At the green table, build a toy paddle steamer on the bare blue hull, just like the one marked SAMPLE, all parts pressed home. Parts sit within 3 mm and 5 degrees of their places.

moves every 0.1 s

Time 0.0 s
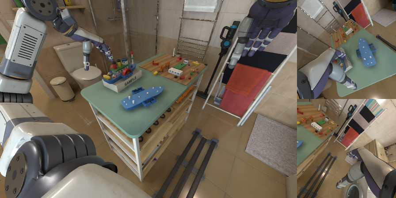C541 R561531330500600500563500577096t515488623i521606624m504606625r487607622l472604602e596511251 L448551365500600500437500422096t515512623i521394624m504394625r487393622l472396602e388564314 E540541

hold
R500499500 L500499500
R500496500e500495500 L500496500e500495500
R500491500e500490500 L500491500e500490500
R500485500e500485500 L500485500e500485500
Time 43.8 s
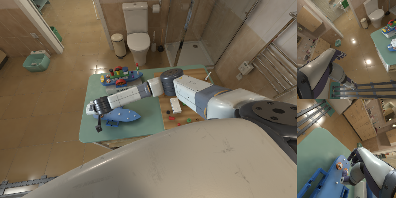C560 R425661318503596529400502505023t516521607i516573607m506543574r490540566l479539559e526597327 L356545249500600500540500408096t515512623i521394624m504394625r487393622l472396602e373557173 E477560

R500494500
hold
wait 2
Rt501500501i500500502
Rt501496508i499507510
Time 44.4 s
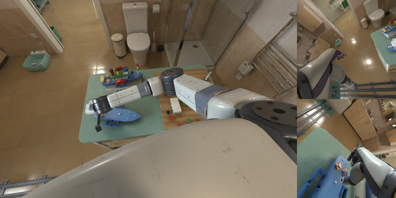C560 R425660318503596528400502505023t517521607i516573608m506543574r490540566l479539559e526597327 L356545249500600500540500408096t515512623i521394624m504394625r487393622l472396602e373557173 E477560

Rt503484516i498519517
Rt501474516i499526514
Rt498472508i500521506
hold
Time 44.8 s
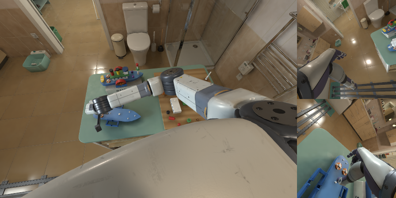C560 R425660318503596528400502505061t518496625i515600625m506543574r490540566l479539559e526597327 L356545249500600500540500408096t515512623i521394624m504394625r487393622l472396602e373557173 E477560

Rt497492498i500506499
hold
hold
hold
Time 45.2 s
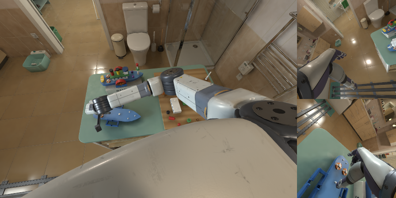C560 R425660318503596528400502505071t515488623i515605624m506543574r490540566l479539559e526597327 L356545249500600500540500408096t515512623i521394624m504394625r487393622l472396602e373557173 E477560

R502494501500498500500t500515501i500491501
R505488502500497500500t500518501i500488501
R512482505499494500500t500516501i500487501
R521480508498491500500t500514500i500488500
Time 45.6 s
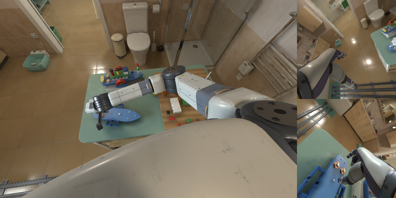C560 R427656318502596528400502501049t515504624i515593625m506543574r490540566l479539559e528594330 L356545249500600500540500408096t515512623i521394624m504394625r487393622l472396602e374557173 E477560

R534481514498487500500t500515500i500488500
R542484517497484500500t500514500i500489500e546470523
R547489519496481500500t500510500i500488500
R547492519496480499500t500501500i500490500
